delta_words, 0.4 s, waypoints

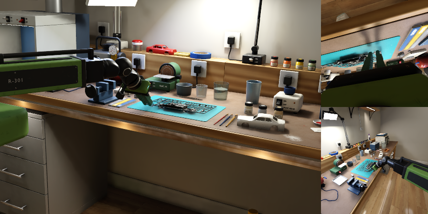R -40 437 1625, 36 68 64, -87 0 48, 13. Camera 470, 1 27 96, 100 -3 0

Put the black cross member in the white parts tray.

R right 28 down 8 away 49 tipnear 2 tipleft 1
